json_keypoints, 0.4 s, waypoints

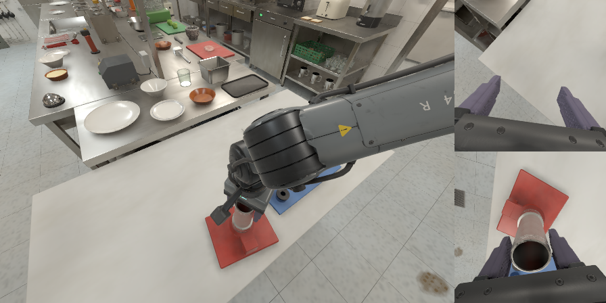R 370 -148 186, 0 0 -100, 83 56 0, 60. L 487 413 318, 44 -32 -84, -77 -62 -16, 94. Base. Camera 230 -33 616, 59 -28 -76, -43 -91 0
{"right": {"points": [369.5, -148.2, 305.9, 336.7, -170.9, 185.8, 402.7, -125.8, 185.9]}, "left": {"points": [434.6, 451.6, 418.7, 443.4, 377.8, 308.5, 531.0, 448.4, 327.3]}, "base": [0.0, 0.0, 0.000]}

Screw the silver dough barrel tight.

{"right": {"points": [369.9, -148.2, 306.1, 346.2, -164.6, 186.0, 394.1, -132.0, 186.1]}}
